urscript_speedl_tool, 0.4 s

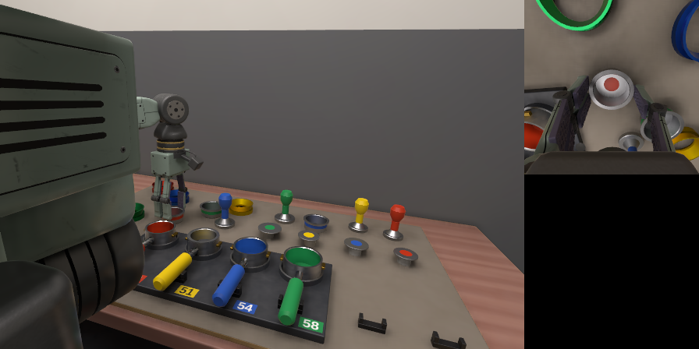R -213 288 672, 0 100 0, 37 0 93, 60. Base. Camera 336, 2 27 96, 100 -6 0

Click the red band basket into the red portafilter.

speedl(in_tool([-0.002, -0.008, -0.057, 0.00, 0.00, 0.00]), a=5)
rq_move(140)
set_base([0.000, 0.000, 0.000])
